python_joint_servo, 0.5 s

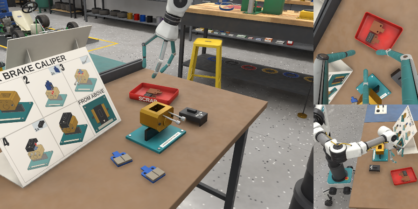R joints 95 54 -101 88 -96 66 29, 646 -268 159, 32 4 -95, -94 -11 -32, 69, tips 0 -41 199, 35 21 199, -35 20 200. Torso joints 391. Base. Camera 74 613 527, 48 -76 -44, -84 -54 2
arm.servo_j([1.662, 0.948, -1.757, 1.540, -1.684, 1.154, 0.514])
arm.gripper.move(0.069)
arm.move_thumb(0.000, -0.041, 0.199)
arm.move_index(0.035, 0.021, 0.199)
arm.move_middle(-0.035, 0.020, 0.200)
torso.move(0.391)
base.move(0.000, 0.000, 0.000)

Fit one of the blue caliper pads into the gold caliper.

arm.servo_j([1.696, 0.593, -1.760, 1.442, -1.532, 1.402, 0.901])
arm.gripper.move(0.070)
